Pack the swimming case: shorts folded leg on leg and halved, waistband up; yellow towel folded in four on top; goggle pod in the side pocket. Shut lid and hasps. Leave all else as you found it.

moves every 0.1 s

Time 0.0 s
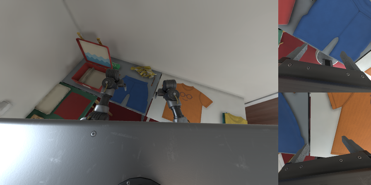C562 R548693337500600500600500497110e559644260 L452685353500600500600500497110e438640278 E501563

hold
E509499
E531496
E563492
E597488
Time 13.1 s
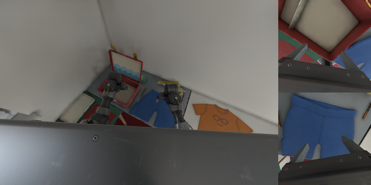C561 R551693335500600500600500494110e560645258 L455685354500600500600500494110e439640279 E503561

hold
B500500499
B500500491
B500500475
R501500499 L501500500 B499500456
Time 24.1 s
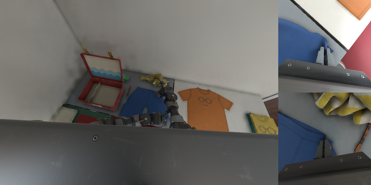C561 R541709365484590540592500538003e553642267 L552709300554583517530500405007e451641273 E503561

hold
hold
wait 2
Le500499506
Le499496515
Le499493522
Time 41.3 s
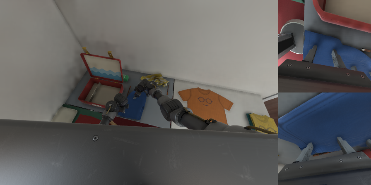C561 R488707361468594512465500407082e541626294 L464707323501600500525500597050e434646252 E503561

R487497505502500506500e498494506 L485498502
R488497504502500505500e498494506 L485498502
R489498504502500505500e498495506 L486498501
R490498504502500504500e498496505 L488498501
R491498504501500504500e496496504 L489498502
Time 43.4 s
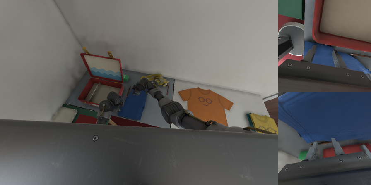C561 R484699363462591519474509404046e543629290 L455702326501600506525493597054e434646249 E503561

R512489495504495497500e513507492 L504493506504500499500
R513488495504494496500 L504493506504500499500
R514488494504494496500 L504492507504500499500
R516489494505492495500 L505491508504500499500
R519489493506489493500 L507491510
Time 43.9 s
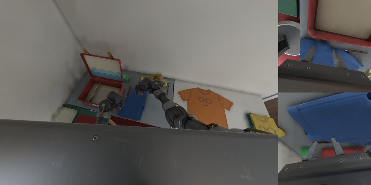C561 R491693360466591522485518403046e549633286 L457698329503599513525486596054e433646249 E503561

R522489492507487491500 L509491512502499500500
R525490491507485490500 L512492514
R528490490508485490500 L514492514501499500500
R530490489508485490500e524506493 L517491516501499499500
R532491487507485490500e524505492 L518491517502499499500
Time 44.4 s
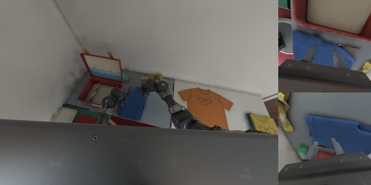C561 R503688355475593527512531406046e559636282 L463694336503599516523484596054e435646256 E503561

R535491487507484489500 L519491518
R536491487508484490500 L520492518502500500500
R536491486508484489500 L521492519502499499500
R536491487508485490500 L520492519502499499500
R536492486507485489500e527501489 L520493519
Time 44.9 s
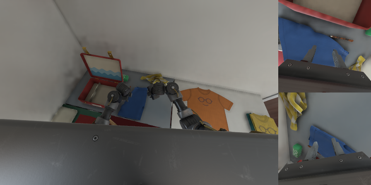C561 R521683349484593534543538418046e571639275 L473690345504598519522481596054e437644266 E503561

R536492487507485490500e527500491 L519493518
R533492487505485490500e523499493 L518494517
R530493489504486490500e518499495 L515495515500499500500
R525492491503487491500e533486512 L513496513499499500500
R523494491502488491500e548476525 L512496511498500500500
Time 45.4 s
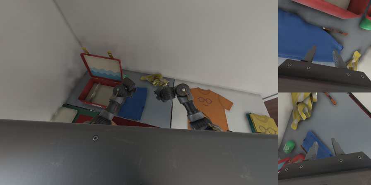C561 R536679343490591540568536436046e584637273 L481687353504598519521481596054e442641276 E503561

R526495491502489491500e552469526 L512495513498500500500
R529496489501488491500e546472517 L514496514498500501500
R530494489502487491500e539475509 L514496514498500501500
R529493489502487491500e534478505 L514496513498500500500
R527494489502488491500e532478502 L512496512498500500500
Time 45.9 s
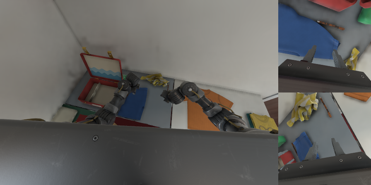C561 R550676338496590542585526453046e606624280 L488685360503599515521485597054e448637285 E503561

R525495490502489492500e530477500 L512497512498500500500
R523495491502489492500e528478500 L512497511
R523495491502490492500e527479499 L511498510499500500500
R521495492502490493500e525478498 L510497509499500500500
R520496492501491494500e524479497 L509497509498500500500
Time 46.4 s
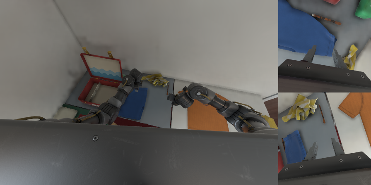C561 R562673333500589545594515470046e620613280 L493684365503599512521488597054e452632292 E503561

R518497492501492494500e520484495 L508498508
R516497494501493495500 L507499508499500501500
R510498496501495497500 L505499505
hold
R501499499
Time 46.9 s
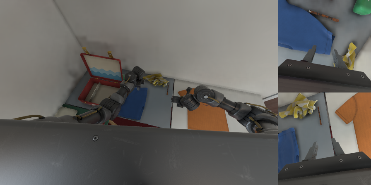C561 R568672330502588547598508481046e627608277 L496683368502599510521490597054e455628297 E503561

hold
hold
R500501500 L500502500
R500507500e499507502 L500507500e499506502
R500515500e499516502 L500515500e499515502
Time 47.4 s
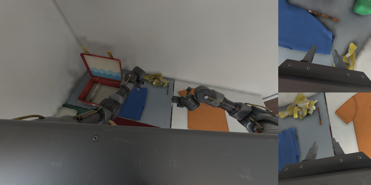C561 R568672330502588547598509480046e628608277 L497684368502599510521489597054e455628297 E503561

R499524500e499524500 L499524500e500522501
R500529501e500526496 L500529501e500523500
R500528500e501525496 L500528500e500523500
R501525499e500524498 L500524500e500523500
R500522499e500523500 L500521500e500523500
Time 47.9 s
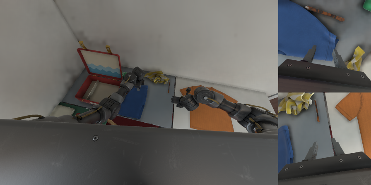C561 R568673330502588547598508480046e628609276 L496685368502599510521490597054e455628297 E503561

R500519500e499522504 L500518500e501523500
R500511500e499515506 L500511500e501517499
hold
hold
hold
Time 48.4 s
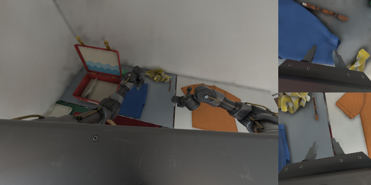C561 R568672330502588547598509480046e628608277 L496683368502599510521489597054e455628297 E503561

hold
hold
L500502500499500500500
L500502499497500500500
L501503498496500500500
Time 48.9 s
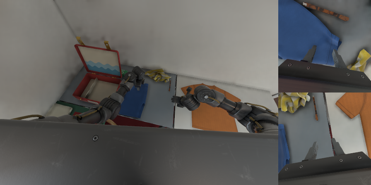C561 R568672330502588547598509480046e628608277 L496684368502600509521491597054e455628297 E503561

L501505499496500501500
L500508499495500501500
L500509500495500501500
L500510499496500501500
L500510499
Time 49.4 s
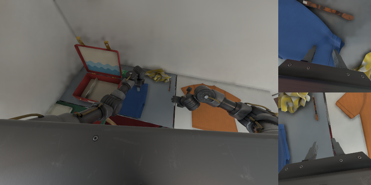C561 R568672330502588547598509480046e628608277 L497688368500600501521499598054e458624301 E503561

L500510499499500500500
R499500500 L500509500
L500506500
hold
hold
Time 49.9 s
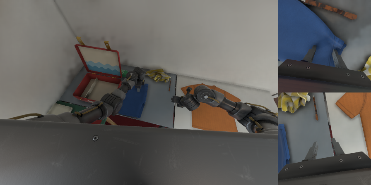C561 R568672330502588547598509480046e628608277 L497690368500600501521499598054e458624302 E503561

hold
hold
L499504497499500500490
L498504494499500500490
L498504494499500500490
L498504496499500500490
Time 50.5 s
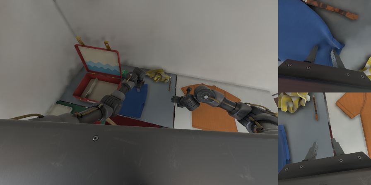C561 R568672330502588547598509480046e627608277 L497690367501600501521499598044e457625300 E503561

L499504497498500501490
L499504498498500501494
L499504498499500500503
hold
hold
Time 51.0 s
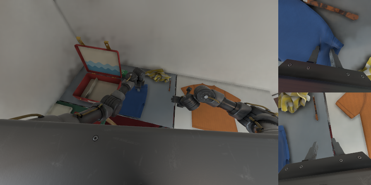C561 R568672330502588547598509480046e627608277 L497690367501600501521499598035e457625300 E503561

hold
hold
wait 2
L499504496499500501490
L498504493499500501490
L498504494499500500490
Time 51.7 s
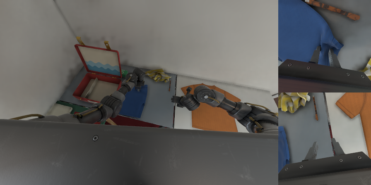C561 R568672330502588547598509480046e627608277 L496690366500600501521499598028e457626299 E503561

L498504496499501500490
L499504497499501500490
hold
L499504498
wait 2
L498504496499500501490
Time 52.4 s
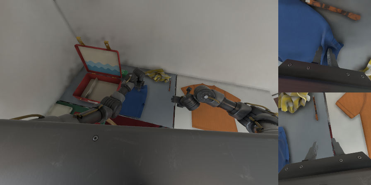C561 R568672330502588547598509480046e627608277 L496690365501600501522499598019e457626299 E503561

L498504494499500501490
L498504494499500500495
L498504496499500500495
hold
hold
hold
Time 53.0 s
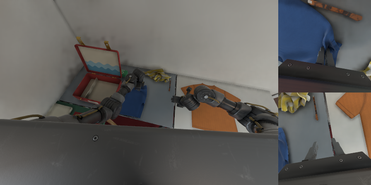C561 R568672330502588547598509480046e627608277 L496690364501600501522499598005e457627298 E503561

R500498500 L499502498
R500493500e499493501 L499497498499500500490e500492501
R500485501e499484500 L499489498e499483502
R500477501e499477501 L499479499e500476501
R499472499e498475505 L499472499e501476499
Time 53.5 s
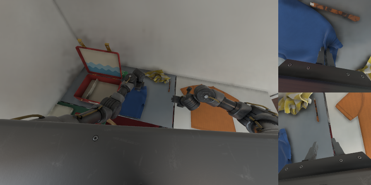C561 R568672330502588547598508480046e627608277 L496691363501600500522500598005e456627298 E503561

R499472499e498475505 L500472499e501477499
R500474500e499476504 L500474500e501477500
R501477500e499478501 L500477501e501477500
R500479500e499479500 L500478501500500500500e501477500
R500479500e500478499 L500478500e500477500
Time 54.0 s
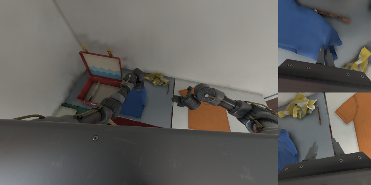C561 R568670330502588547598508480046e627607278 L496690363501600500522500598005e457627297 E503561

R500478500e500478500 L500478500e500477500
R500478499e500478500 L500478500e500478500
R500481500e500480497 L500481500e500477501
R500488500e501484494 L500488500e499480501
hold
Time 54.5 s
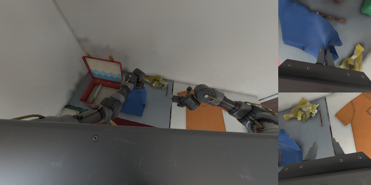C561 R568671330502588547598508480046e627608277 L496691364501600500522500598005e457627298 E503561

hold
hold
hold
hold
L499497498502500500500
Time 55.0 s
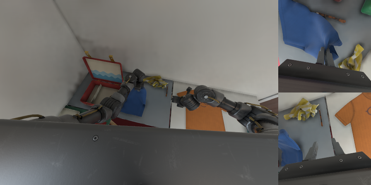C561 R568672330502588547598508480046e627608277 L496692364500600500522500598005e457627298 E503561

L499494496504501499500
L498493495505501499500
L498493494506502498500
L498493495506502498500
L498493494506502498500
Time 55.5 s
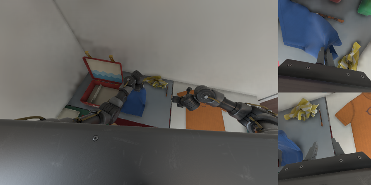C561 R568672330502588547598509480046e628608277 L495689361503600508524491597005e453632291 E503561

L498492494507501498500
L498491493508502498500
L498491493508502498500
L498490494508502498500
L498489494508502498500
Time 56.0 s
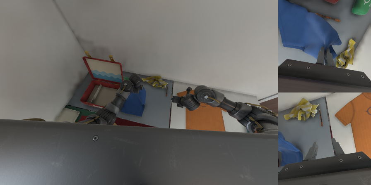C561 R568672330502588547598509480046e628608277 L494684358507598521526478594005e447637284 E503561

L498489493508502498500
L498489493509502498500
L498488492509502498500
L498487492510502497500
L498487491510503497500
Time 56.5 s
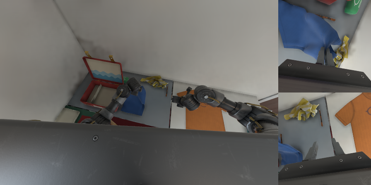C561 R568672330502588547598509480046e628608277 L493678355511593535528464589005e438641278 E503561

L498486491509503497500
L498486491508504497500
L498485491508504496500
L497484490509504496500
L497483489509504496500
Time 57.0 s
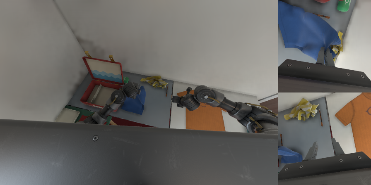C561 R568672330502588547598509480046e627608277 L492671350519586547530449581005e426642273 E503561

L497483489509504497500
L498482490509504496500
L498482490509504496500
L499481491509504496500e461483522
L499480493509504496500e460476532
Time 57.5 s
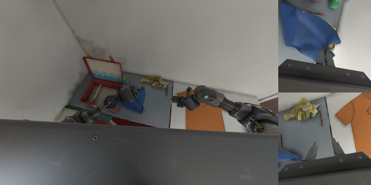C561 R568672330502588547598509480046e628608277 L491662345527577558532436570005e409638279 E503561

L499479496509504496500e464470539
L499478498508504496500e469464545
L499476499507503496500e478461548
L499475500507501497500e488458550
L499478499505500497500e500460547
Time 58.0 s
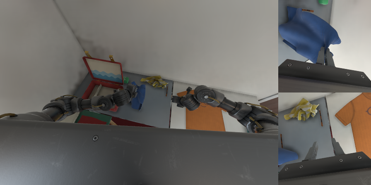C561 R568672330502588547598509480046e628608277 L491651344535566566530425559005e395620301 E503561

L499481500504500498500e509461546
L500483500504500498500e522459549
L501483501504501498500e530474536
L501483502504501498500e526515497
L497487502503499499500e519552460
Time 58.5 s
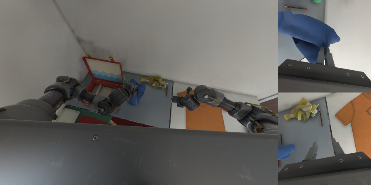C561 R568672330502588547598509480046e627608276 L491642343539560570528420553005e404608316 E503561

L494489502504498499500e515565441
L491488502505498499500e514558438
L491485503506498498500e515546442
L491480504506498497500e519537448
L490477506506497497500e537538441
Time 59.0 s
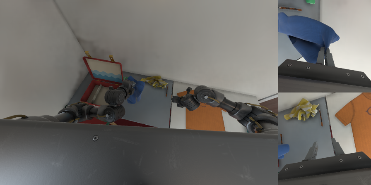C561 R568672330502588547598509480046e628608277 L488634344539555574525416548005e411633290 E503561

L485478507504496498500e561538431
L479480508503495499500e575529433
L474482509503494500500e581516442
L472486510503494500500e558505463
L472489511503495500500e520502486
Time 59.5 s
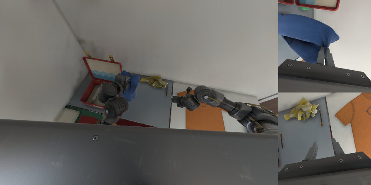C561 R568672330502588547598509480046e627608277 L478625349535550579520413545005e442644264 E503561

L473492511503495499500e463499518
L475495510502496499500e416491543
L473498508501496499500e407481545
L473499507500496499500e420475536
L477499505500496499500e433471528
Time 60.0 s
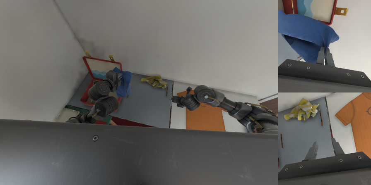C561 R569672330502588547598508480046e628608277 L466623353529547583516412545005e413639278 E503561

L479499505500496500500e436467526
L478499506500496500500e440461523
L476499506500496500500e443458522
L475499506501496499500e446453519
L477499506501496499500e451453517
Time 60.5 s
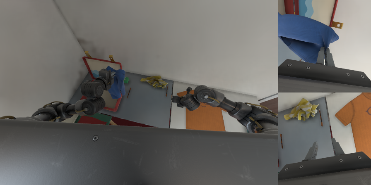C561 R568672330502588547598509480046e628608277 L454623356522547585513412545005e383620289 E503561

L479498506500497499500e455447516
L480498506500497500500e459443518
L480499506e462437517
L480501506501499499500e466439511
L480502506e471447504
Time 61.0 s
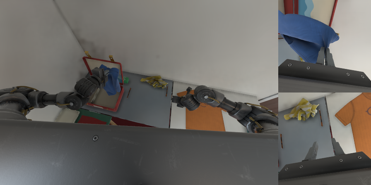C561 R568672330502588547598509480046e627608277 L443623360519546587511411545005e363593297 E503561

L480502506e477459498
L481501506
L483502507501500499500
L484502507
L484502507
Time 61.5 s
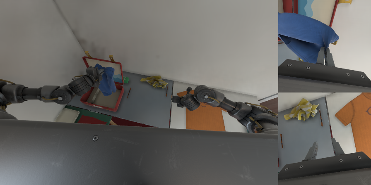C561 R568672330502588547598509480046e628608277 L434624364519545587510411544005e354579294 E503561

L484501508501500500500
L486501507
L491500504
hold
hold
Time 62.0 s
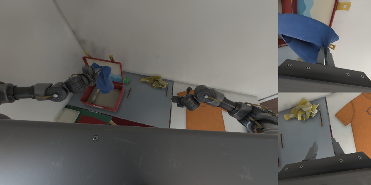C561 R568672330502588547598509480046e628608277 L428624366519545587510410543005e351574291 E503561

hold
hold
hold
L500500500501500499500
hold
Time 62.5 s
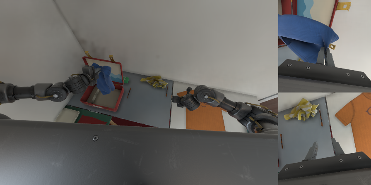C561 R568672330502588547598509480046e628608277 L429624366519544588510410543005e351575291 E503561

hold
hold
hold
hold
hold
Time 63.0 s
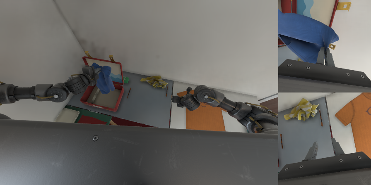C561 R568672330502588547598509480046e628608277 L429624366519544588509410543005e351575291 E503561

hold
hold
hold
hold
hold
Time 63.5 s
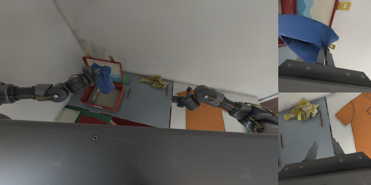C561 R568672330502588547598509480046e628608277 L429624366519544588509410543005e351575291 E503561

hold
hold
hold
hold
hold
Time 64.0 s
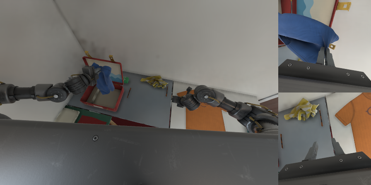C561 R568672330502588547598509480046e628608277 L429624366519544588509410543005e351575291 E503561

hold
hold
hold
hold
hold
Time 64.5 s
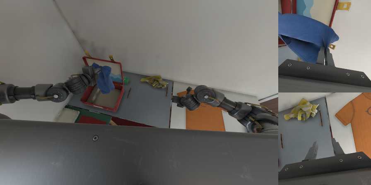C561 R568672330502588547598509480046e628608277 L429624366519544588509410543005e351575291 E503561

hold
hold
hold
hold
hold
